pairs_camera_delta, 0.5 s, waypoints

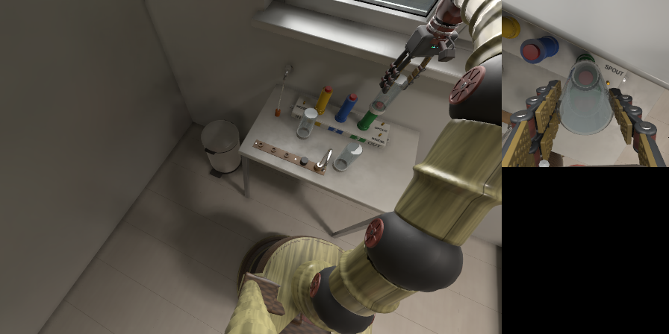R 489 -279 700, 0 43 90, 100 -4 2, 56. Base. Camera 1500, 0 -43 -90

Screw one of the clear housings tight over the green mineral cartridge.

position x=-1 y=+22 z=+47 rotation rx=-0.3 ry=-21.2 rz=-44.6 grip=-6 | base forward=+0 left=+0 turn_left=+0.0
